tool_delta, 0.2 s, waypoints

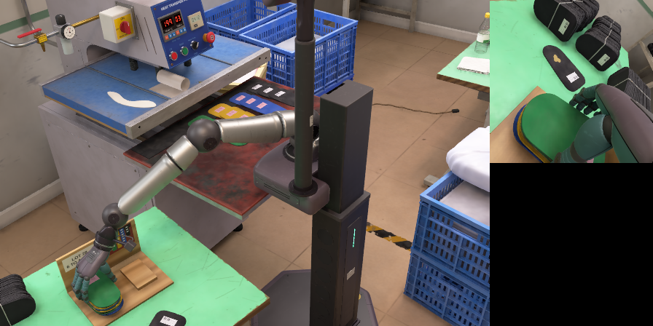R -501 1232 1111, -2 100 -3, -68 -4 -73, 89, tips 15 -11 123, 21 93 126, 4 93 125, -12 93 122, -28 89 109. Base. Camera 1296, -3 58 82, 100 5 0

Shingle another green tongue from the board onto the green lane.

R502501471500500500485t500506502i500496500m500498500r500500500l500499500 B500500500
